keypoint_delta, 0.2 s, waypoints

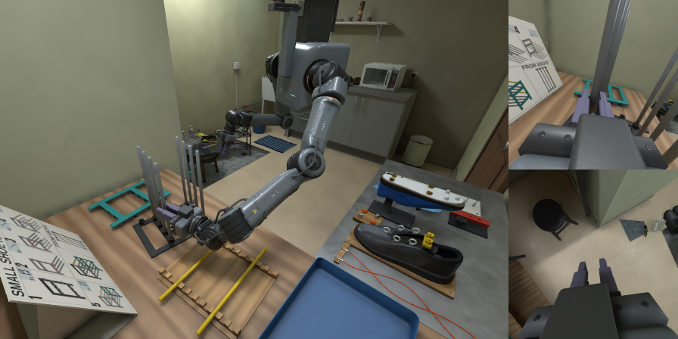R -159 599 1204, -28 96 -9, -51 -6 86, 24. L -274 500 576, -88 -1 48, 48 0 88, 18. Base. Camera 644, 2 51 86, 100 -3 0

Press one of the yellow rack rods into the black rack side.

R500500499 L500499499503501505497501494 B500500500
